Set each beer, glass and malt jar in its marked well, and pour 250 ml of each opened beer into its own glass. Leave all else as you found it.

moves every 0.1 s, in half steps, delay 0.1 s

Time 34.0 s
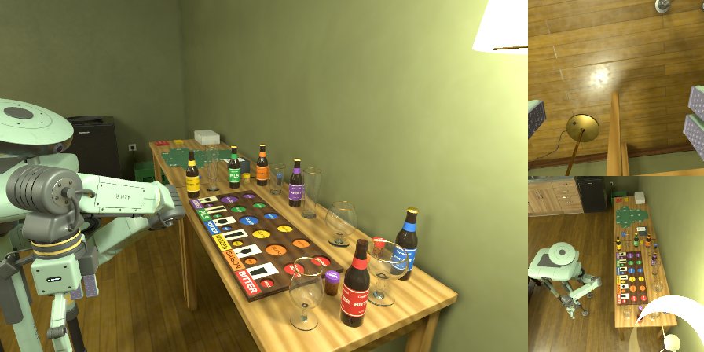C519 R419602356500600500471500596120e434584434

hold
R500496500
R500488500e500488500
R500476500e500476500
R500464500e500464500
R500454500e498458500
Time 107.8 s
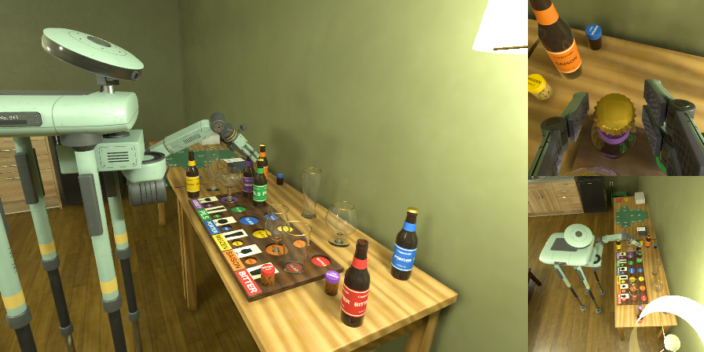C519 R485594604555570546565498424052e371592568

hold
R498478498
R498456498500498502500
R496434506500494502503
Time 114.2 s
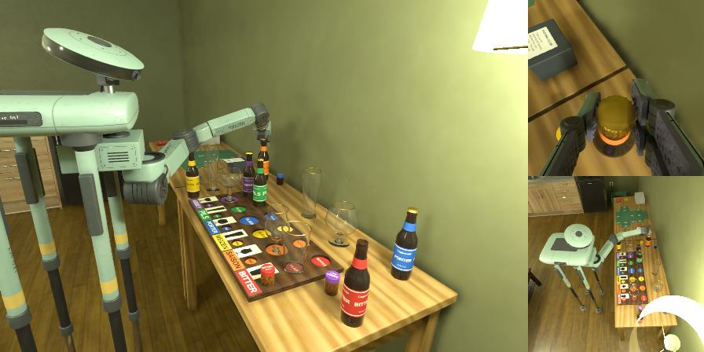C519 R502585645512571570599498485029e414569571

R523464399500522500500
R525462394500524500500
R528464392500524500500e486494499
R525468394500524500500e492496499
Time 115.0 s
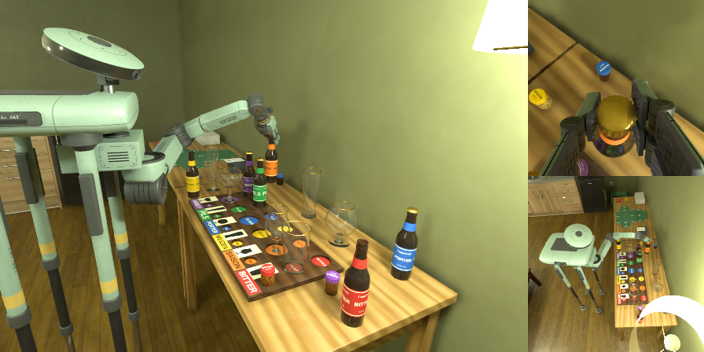C519 R512573603534571562589498454029e408565570

R526492390500524500500
R526496390500524500500
R528498386500524500500
R528498390500524500500
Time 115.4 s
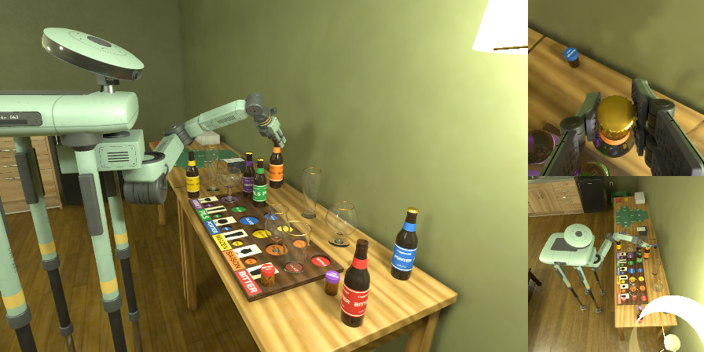C519 R517572580544570556579498439029e411564570

R526498390500524500500
R526498390500524500500
R526498388500524500500
R528496390500524500500
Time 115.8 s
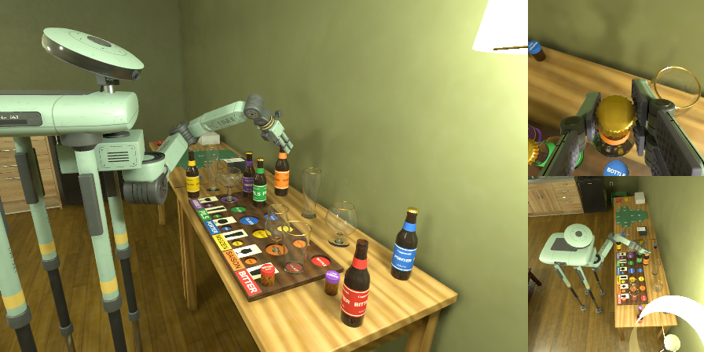C519 R524572554554570546567498425029e418562569

R526496390500524500500
R526496392500524500500e551496488
R526498392500524500500
R526498392500524500500
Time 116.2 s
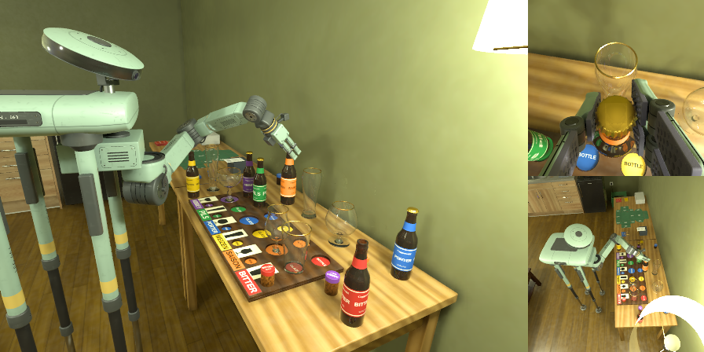C519 R528572534560570538554498416029e429561566

R526498390500524500500
R524498391500524500500
R524502389500524500500
R523512395500526500500
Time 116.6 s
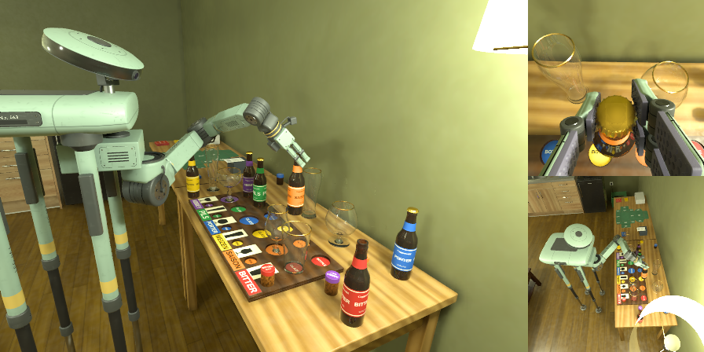C519 R534573511566571527540498408029e440558560

R523528401500528500500
R514552437500524500500
R504572474500520500500
R498572496
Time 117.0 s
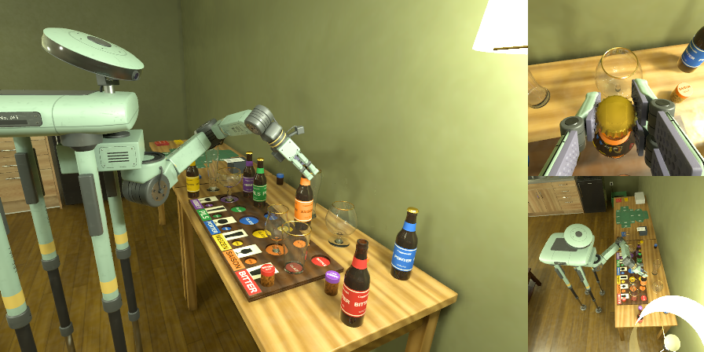C519 R538581494570570515523498403029e446563559

R498552502500506502500
R498526500
hold
hold
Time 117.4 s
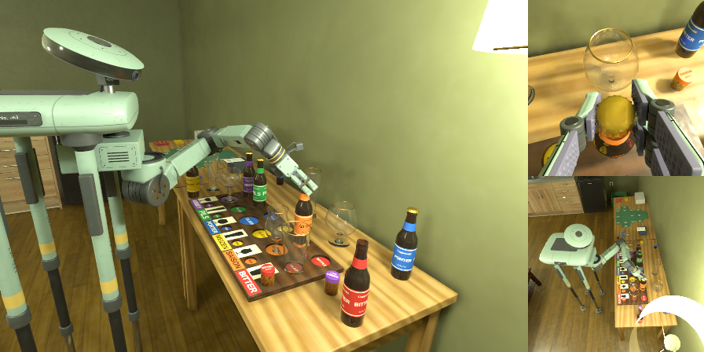C519 R538591494570571512519499402029e446567560

hold
hold
R498498502
R498500500
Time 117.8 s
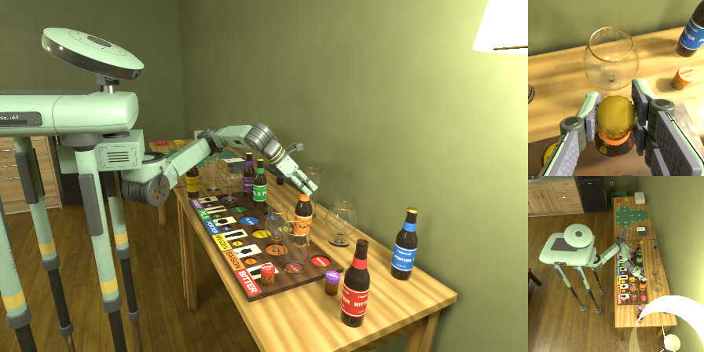C519 R538590494570571512519499402029e446567560

R498504500
R500506500
R498508500
R498508500
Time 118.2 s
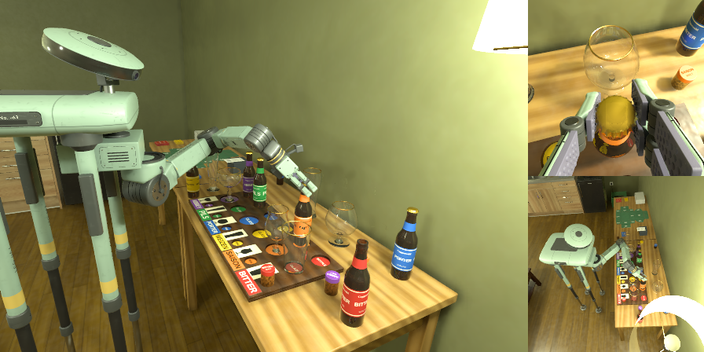C519 R538592495570571512519499402029e446568561

R498508500
R500506500
R498504500
hold
